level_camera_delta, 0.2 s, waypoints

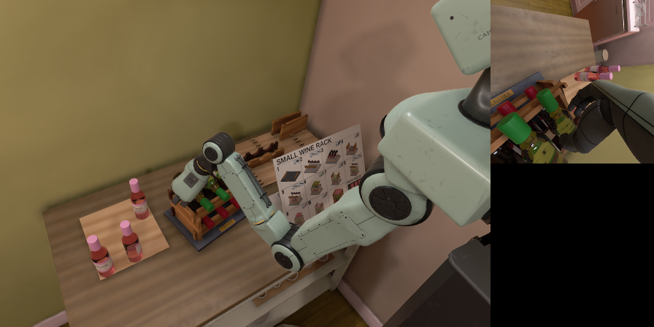R -130 820 708, -11 78 62, -66 41 -63, 51, tips 20 21 149, 31 91 150, 9 91 150, -14 49 80. Base. Camera 1012, 4 70 72, 100 -6 0

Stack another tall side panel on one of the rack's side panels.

R504478496496505504482t500511500i500490500m500490500r500500500 B500500500
